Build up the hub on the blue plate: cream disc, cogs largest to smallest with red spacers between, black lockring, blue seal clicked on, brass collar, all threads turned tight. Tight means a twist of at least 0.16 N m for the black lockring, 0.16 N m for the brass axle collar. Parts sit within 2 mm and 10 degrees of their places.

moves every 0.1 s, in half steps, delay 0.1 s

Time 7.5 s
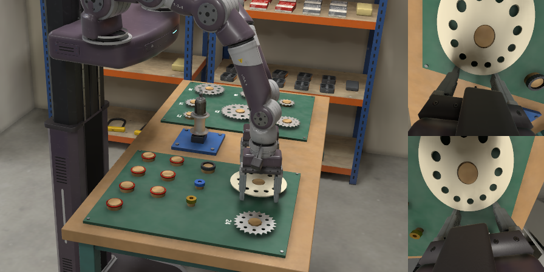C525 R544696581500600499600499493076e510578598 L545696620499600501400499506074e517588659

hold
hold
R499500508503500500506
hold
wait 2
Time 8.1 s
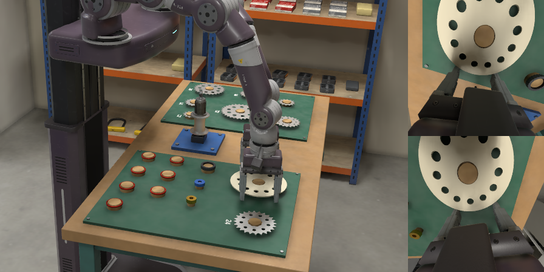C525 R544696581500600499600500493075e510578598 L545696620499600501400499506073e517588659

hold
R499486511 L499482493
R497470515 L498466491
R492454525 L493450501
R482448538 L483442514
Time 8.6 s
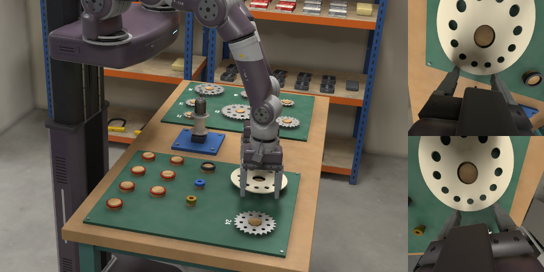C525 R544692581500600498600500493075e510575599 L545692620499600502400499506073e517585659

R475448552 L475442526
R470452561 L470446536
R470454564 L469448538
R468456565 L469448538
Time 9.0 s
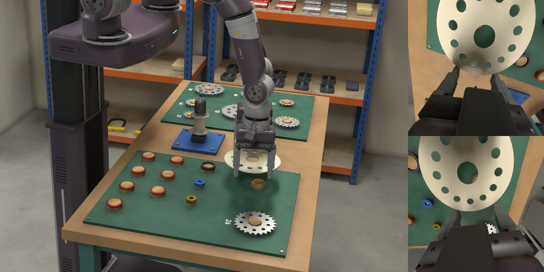C525 R538680591501600498600499494075e509559604 L539681630500600502400500506073e517565661

R468456565 L468448540
R468454565 L468448540
R468454565e494446534 L469448538e490464513
R468454565 L469450538
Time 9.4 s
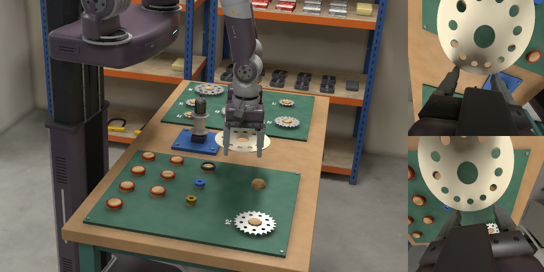C525 R532672600500600498600499494075e507550609 L534672639500600502400500506073e515554664

R470456567 L469450538
R470456567 L469450538
R470454564 L469448538
R470454564 L471450537
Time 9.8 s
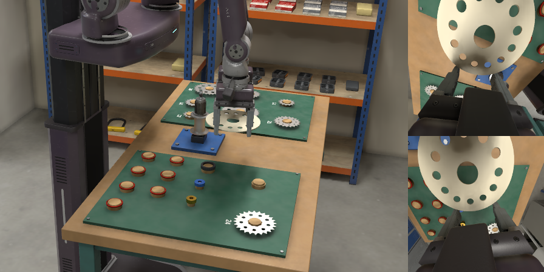C525 R526663611500600498600500494075e504540617 L527663650500600502400500505073e511542670

R468458565 L469454538
R468462568 L466458541
R466470572 L465466545
R466480575 L464478548
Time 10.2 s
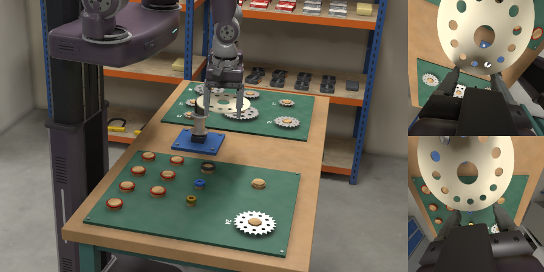C525 R519654623500600498600500494075e498530625 L520654662500600502400500506074e507531677

R465490576 L464488548
R465498576 L463494549
R465500576 L464496548
R465502576e497498534 L464498548e480496535
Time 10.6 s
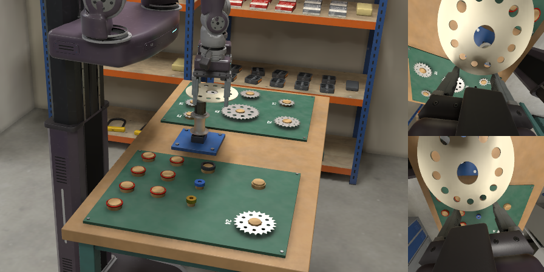C525 R509653637499600498600501494075e494527637 L511653677499600501400499505074e505526684

R469504572 L467502545
R473506564 L471504537
R484510547 L481508521
R493516532 L491514505
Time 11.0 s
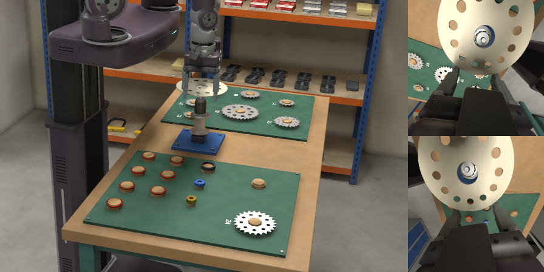C525 R504654647498600498600501494075e492527644 L505654686499600501400499505074e503526689

R498514520
R503508513503502495500
R503504513 L503498485
hold
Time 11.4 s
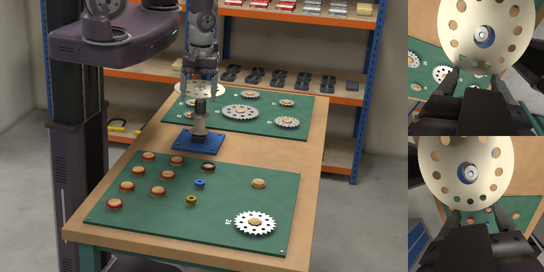C525 R503656648498600498600502494075e491529646 L504656688499600502400499505074e504528688

hold
hold
hold
hold
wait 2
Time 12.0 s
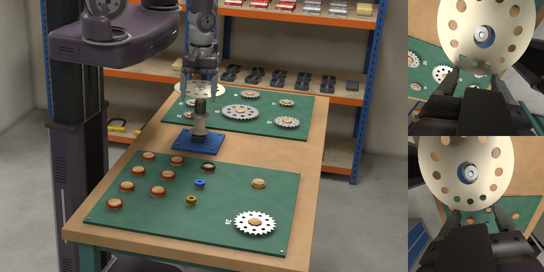C525 R503656649498600498600502494075e491529646 L504656688499600502400499505074e504528688

R507514512505502493500 L507506484495504497500
R510524509505502491500e532520504 L510516481496504495500
R509530508e539524506 L510522481496504495500e504524486
R508528506 L507522481e502524493
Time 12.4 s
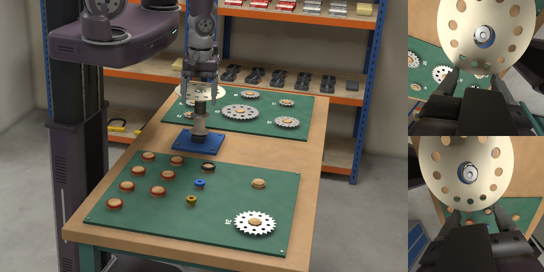C525 R503659649500600500600500494075e492531646 L505658688501600503400501505074e505531685

R506522511 L506518482
R505512512 L503510485
R506510511503500495500 L504508483
R506510511 L504508483
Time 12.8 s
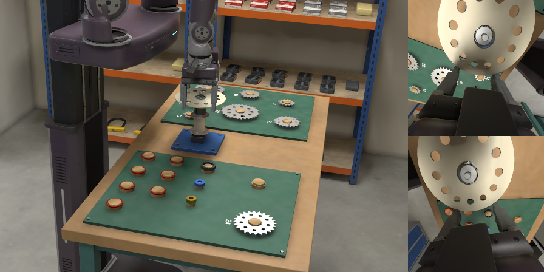C525 R503664648501600499600499493075e498536647 L505663687501600503400501505074e506536683

R508510509 L506510482
R508510509 L504510483
R507516512 L504516483
R506528511 L504524483
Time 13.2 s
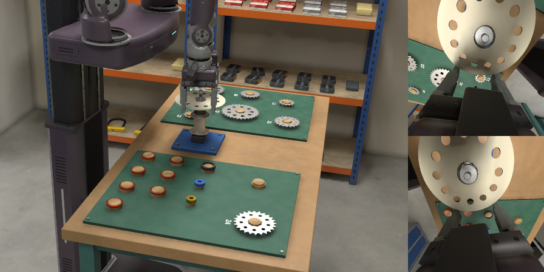C525 R503665648501600500600499493075e498537647 L505665687502600503400502505074e507537682

R507538512 L504530483
R507540512 L506532482496506501507
R506532513 L503528485496504501500
R506522513 L503520485
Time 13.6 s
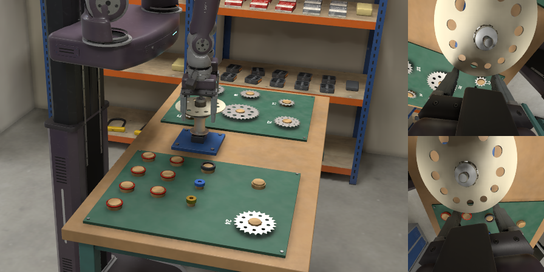C525 R503672648501600500600499493074e502543648 L506671687501600504400501505075e509543680

R506514513 L503514485
R506508513 L503508485
R506502511 L503502487
R506498508503500497515 L504498492494504499515
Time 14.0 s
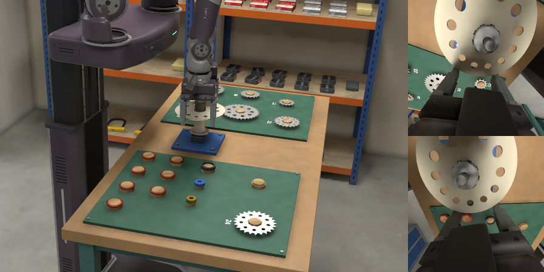C525 R503675648501600499600499493074e503547648 L505674687502600503400501505075e510547678

R506496501503500500500 L503498497493504501500
R503498495501500502500 L501498504493502504500
R498500491500500503500
L498498504
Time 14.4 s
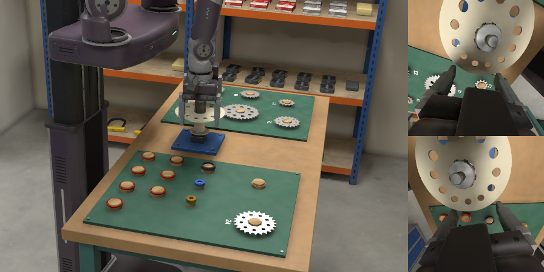C525 R504675647500600500600500493089e504547647 L506674688500600500400500506090e513547681

hold
hold
hold
hold
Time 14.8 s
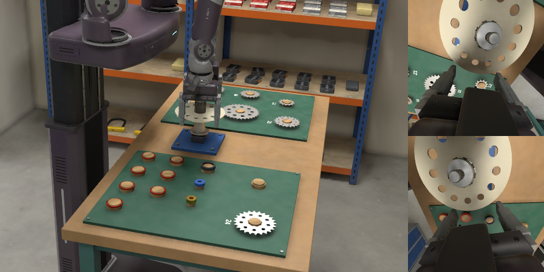C525 R504675647500600500600500493089e504547647 L506674688500600499400500506090e513547681

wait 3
R496500498 L499500498
R497500497
hold
hold
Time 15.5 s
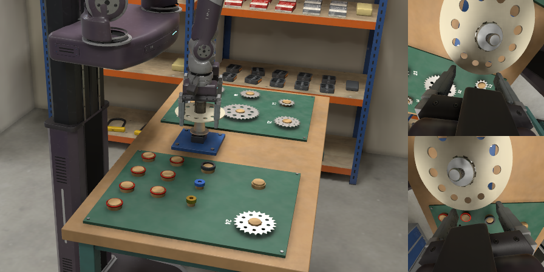C525 R504675647500600500600500493089e504547646 L506674687500600499400500506090e513547681

hold
R497480503 L497484503
R498460507 L498472507503502500500
R508440522e476444515 L507478518e494482508
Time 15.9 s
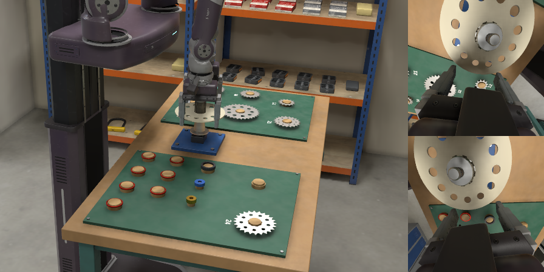C525 R504674647500600500600500493089e503546646 L506673688500600500400500506090e512546682

R518432537 L517492530500502500500e521494535
R522444539 L522502533
R520462533498502501500 L521508532
R514470530500502500500 L519510529
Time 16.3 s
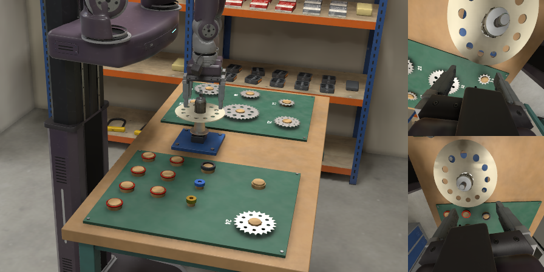C525 R508660654500600500600500493089e496533650 L510671693499600500400499508090e517544690

R512474527 L517510527502502499500
R510474525500500500500 L515508527
R522474542500502500500 L525514539502502499500
R538476570500504500500 L540524563502502499500
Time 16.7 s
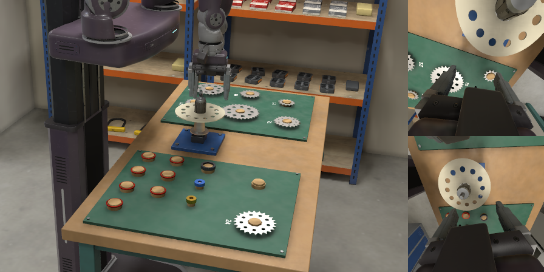C525 R511655659500600500600500492089e494530653 L513673699499600500400499509090e521546694

R547498588 L551530580502504499500
R550528591500504500500 L555530585
R546552584 L556530583502504499500
R541566575502502499500 L553530583502504499500
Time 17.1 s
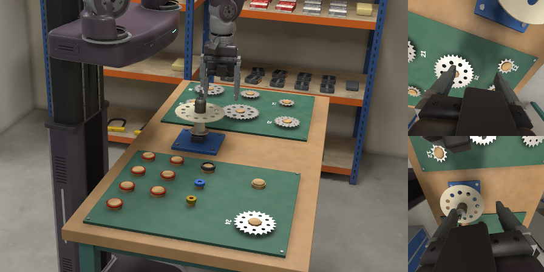C525 R521657678500600499599500489089e496537665 L525680716499600500401499511090e533553718

R538574570502502499500 L552528579502504499500
R536578569502504499500 L550528576503504497500
R538578567 L545524569
R536578566503504497500 L539522559502502499500
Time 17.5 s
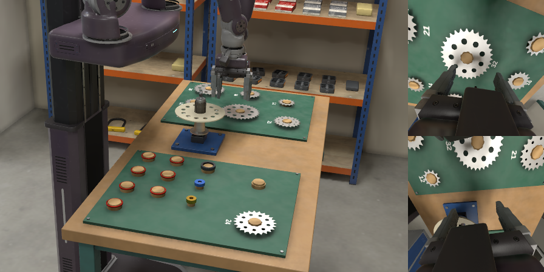C525 R528671691500600499599500487089e501551673 L535686731500600499401500514090e536558731

R533570558 L528518539
R528562549 L515514521
R520548533502502499500 L505508509
R508532516 L501504502502500499500
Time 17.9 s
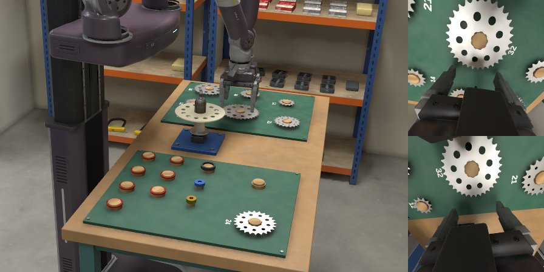C525 R536687705500600499599500485089e503574681 L541690741500600500401500515090e537563740

R504518507
R501508502 L497498500
R500504500
hold
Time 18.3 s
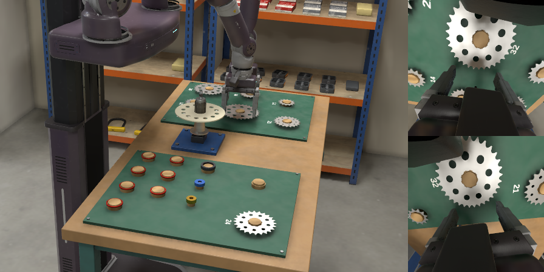C525 R537691707500600499599500484089e503577681 L541691741500600500401500515090e537563740

hold
hold
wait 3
R497496497 L497498497
hold
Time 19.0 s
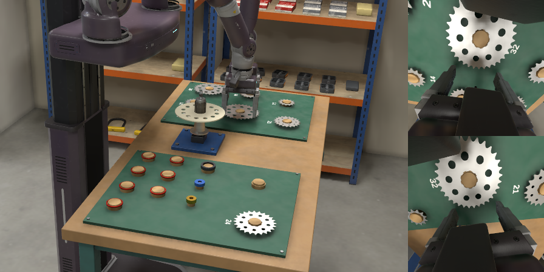C525 R537691707500600500599500484089e503577681 L541691741500600500401500515090e537563740

R496498498
R496498498
hold
R497500497 L497500497
R493512495 L501508494
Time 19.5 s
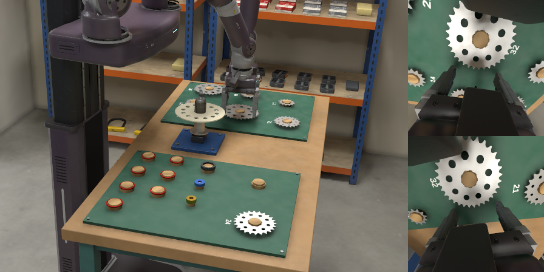C525 R537691707500600500599500484089e503577681 L541691741500600500401500515090e537563739

R492522494 L502518493
R493524495 L502520496
R496518498 L500516497
R497508503 L499506496
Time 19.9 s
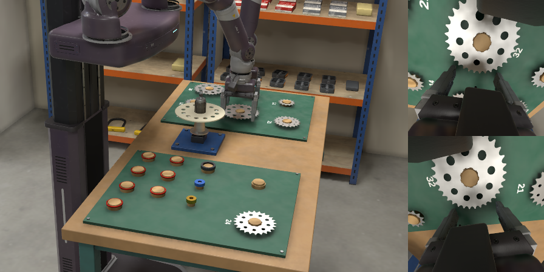C525 R536695706500600499599500484089e503580681 L542694740500600500401500515090e538567739

R498502504 L496500493
R499498506 L495498491
R499498506 L496498493
hold
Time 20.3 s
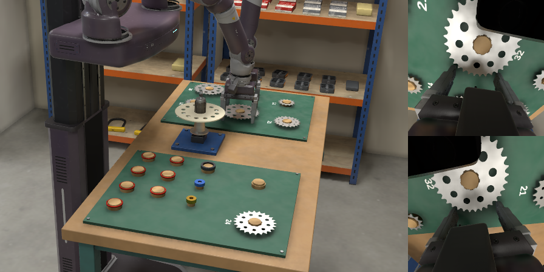C525 R536696707500600500599500484089e503582682 L542695738500600500401500515090e538568737

hold
hold
R496498498500500500481 L496498498500500500480
hold
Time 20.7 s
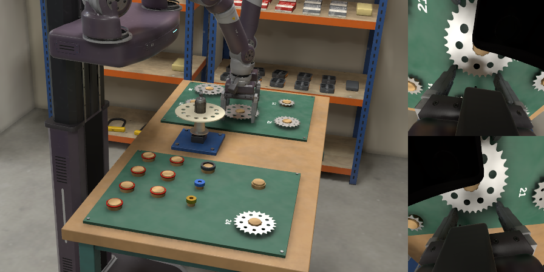C525 R536696708500600500599500484087e503582682 L542695738500600500401500515090e538568737

hold
hold
hold
R500496510504496499500 L495498491
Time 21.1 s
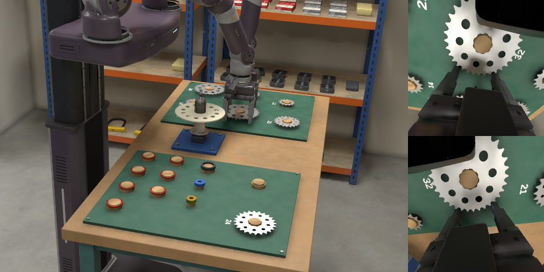C525 R536697706500600498599500483072e503582681 L542695739500600501401500516076e538568738

L495498491498500501493
hold
L495498491497500500504
hold
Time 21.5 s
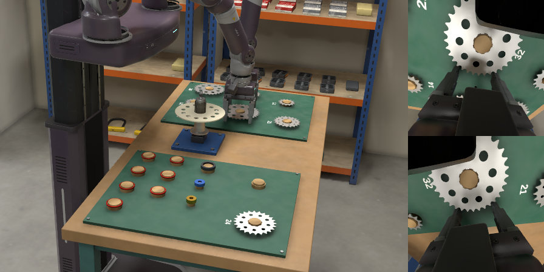C525 R536697706500600498599500484072e503582681 L542695739500600501401500515075e539568738

hold
R498492510 L495496491
R498480510 L495484491
R498464507 L494468489
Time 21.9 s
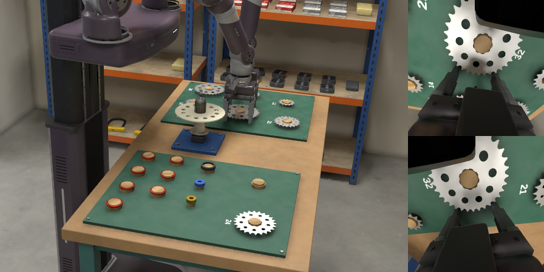C525 R536696706500600498599500484072e503582681 L542695739500600501401500516075e538568738

R491448495 L486450480
R482438484 L479442468
R474436472 L473440455498502501500
R469438463 L468442446
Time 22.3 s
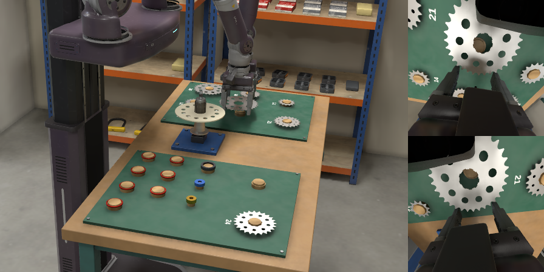C525 R533685701500600499599500484072e503567679 L539683734500600501401500516075e536556733

R468440459503498500500 L467444442496502501504
R468440459 L467444442
R468440459 L466444443497502500500
R468440459503498500500 L466444443
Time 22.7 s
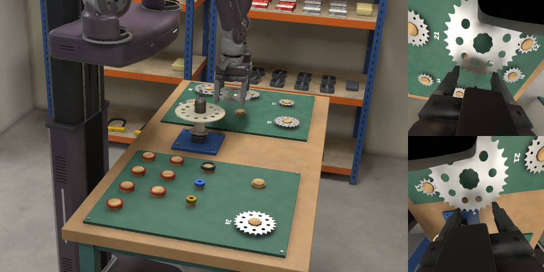C525 R527674692500600499599500483072e501556675 L533673725500600501401500516074e531547725

R467442457 L464444441
R468442459503500497500 L467444442
R468442459 L467444442496502501500
R470442457 L467444442
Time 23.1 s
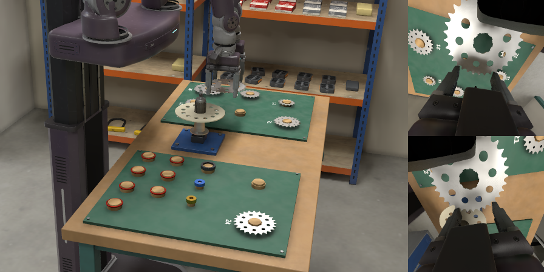C525 R520663681500600499598500482072e497542668 L526662714500600502401500517074e524536715

R469446456503498500500 L466448440
R469454456 L466454440
R467470454 L467470439499504498500
R468486452502500499500 L468486436499504498500
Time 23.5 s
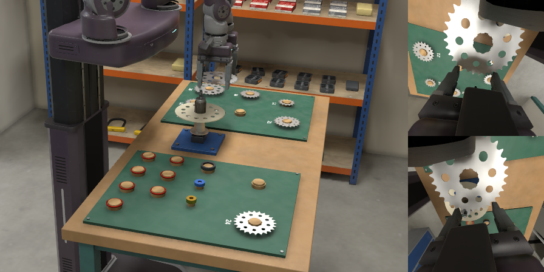C525 R513653670500600499598500483072e492530660 L519653703500600501401499516074e514526706

R465498446 L464494428
R463502443 L463496424
R462504445502502499500 L464498426496504501500
R469506453 L469500435
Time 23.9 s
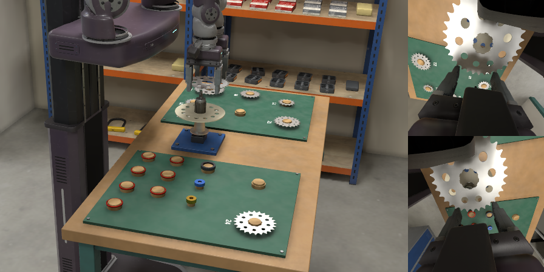C525 R505653657500600499598500482072e490527653 L511654691500600502401499517073e509526694

R480510473 L480504454
R491514489500500500500 L491508471
R500510500 Le513502471
R502504506 Le517496473
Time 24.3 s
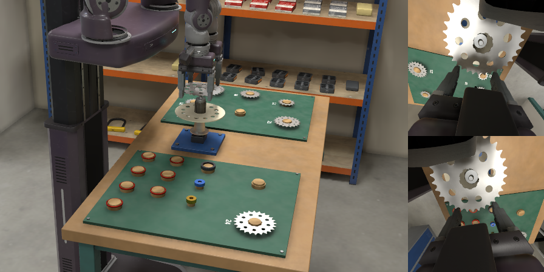C525 R501656650499600499598500482072e490529647 L507656684499600501402498518073e502529689

L502494490e520494473
Le520494473
Le520494471
Le520494471
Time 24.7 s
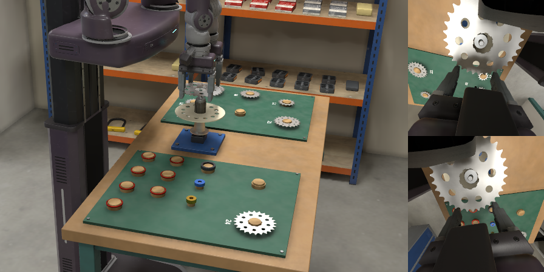C525 R501655650499600499598500482072e489529647 L507656684499600501402499518073e502529689

Re522500508 Le520494471
Le520494471
Le520494471
Le520494471
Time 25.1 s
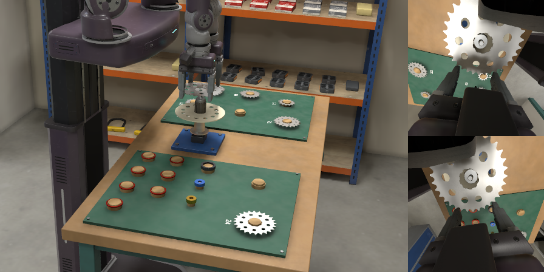C525 R501655650499600499598500482072e489529647 L507656684499600501402499518073e502529689

R501502507 Le520494471
Le520494471
hold
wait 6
R505502506505498496500 L500492490500500497500
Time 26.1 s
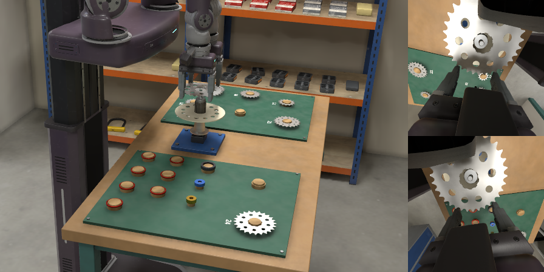C525 R501656650499600499598500482072e489529647 L507656684499600501402499518073e502529689

R506504508507494496500 L500490490502496496500
R509506508510494497500 L501492489503496497500
R506508508510496497500 L502494490503498497500
R505512509 L502504490
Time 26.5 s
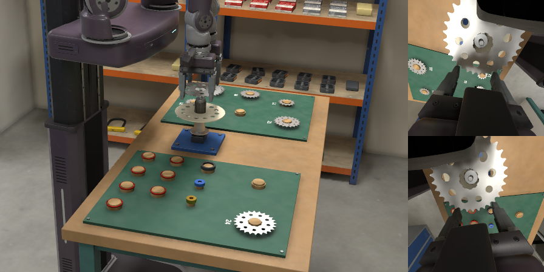C525 R502656650500600502599500486072e497529647 L507656684500600505401499514073e506528682

R501518507 L500512490e502514490
R499522508 L500518490
R502524509 L501518489
R504520507 L503516487
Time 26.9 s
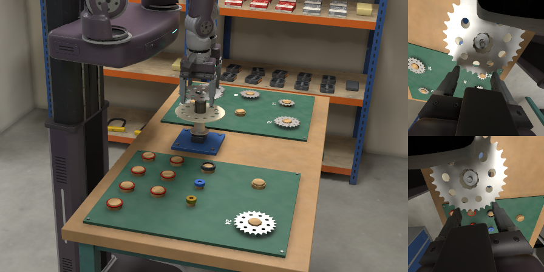C525 R502660651501600503599500486072e498532648 L506659684501600506401500513073e507531680

R505514506 L504510486
R505512506 L503508487
R504512507 L503508487
R502512509 L501508489
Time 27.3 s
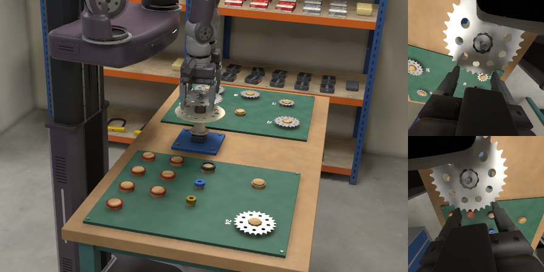C525 R502664650501600503599500486072e501536648 L507663684501600506401500513073e508536678

R504512507 L501510489
R504518507 L503516487
R505526509 L503524487
R505536509 L503534487
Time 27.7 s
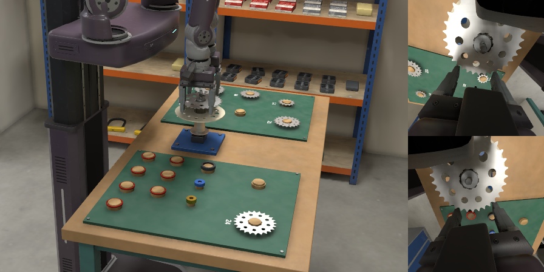C525 R502667650501600503599499486073e502540648 L506665685502600506401501513072e509539677

R504534507 L501532486
R497498500500500500500 L497498500500500500500
hold
hold
